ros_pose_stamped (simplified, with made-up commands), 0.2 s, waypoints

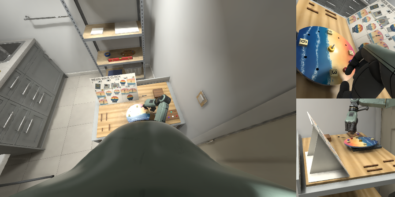R 527 -29 81, 0 0 -100, 43 90 0, 9, tips 22 36 128, 24 76 131, 8 53 84, -13 48 77. Base. Camera 98 -3 968, 53 -2 -85, -4 -100 0
pose: {position: {x: 0.5267, y: -0.0293, z: 0.0808}, orientation: {x: 0.219, y: 0.976, z: 0.000, w: 0.001}}
gripper: {position: 0.0091}
thumb: {thumb_x: 0.0222, thumb_y: 0.0362, thumb_z: 0.1280}
index: {index_x: 0.0237, index_y: 0.0757, index_z: 0.1306}
middle: {middle_x: 0.0083, middle_y: 0.0531, middle_z: 0.0845}
ring: {ring_x: -0.0133, ring_y: 0.0484, ring_z: 0.0770}
base: {forward: 0.0000, left: 0.0000, turn_left: 0.000}

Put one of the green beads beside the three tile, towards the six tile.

pose: {position: {x: 0.5147, y: -0.0528, z: 0.0796}, orientation: {x: 0.295, y: 0.955, z: 0.000, w: 0.001}}
gripper: {position: 0.0085}
thumb: {thumb_x: 0.0223, thumb_y: 0.0370, thumb_z: 0.1290}
index: {index_x: 0.0234, index_y: 0.0759, index_z: 0.1305}
middle: {middle_x: 0.0083, middle_y: 0.0528, middle_z: 0.0887}
ring: {ring_x: -0.0134, ring_y: 0.0484, ring_z: 0.0786}
